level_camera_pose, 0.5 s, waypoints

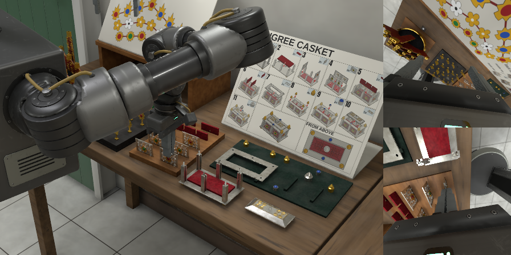R -55 733 1077, 0 100 0, -58 0 -82, 2. L -221 501 1483, 0 100 0, 98 0 -20, 110. Base. Camera 788, 0 52 85, 100 -1 0
R486683519500600500442500418002 L445625621500600500598500480110 B500500500

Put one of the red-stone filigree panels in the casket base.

R487678519500600500444500417000
